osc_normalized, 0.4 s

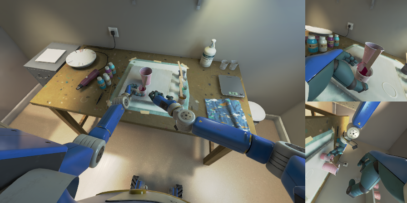R 585 49 243, 92 6 -38, 2 97 22, 32, tips 16 14 109, 16 79 109, 6 44 74. L 721 212 85, 56 -60 -57, -73 -68 0, 72, tips 15 -3 124, 21 -90 125, 4 -90 125. Camera 128 13 788, 59 11 -80, 18 -98 0

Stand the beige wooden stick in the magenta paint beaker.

[-0.001, -0.003, 0.001, 0.000, 0.000, 0.000, 0.33, 0.000, 0.000, 0.000, 0.000, 0.000, 0.000, 0.000, 0.000, 0.000, -0.235, 0.255, 0.378, 0.000, 0.000, 0.000, -0.50, 0.000, 0.000, 0.000, 0.000, 0.000, 0.000, 0.000, 0.000, 0.000]
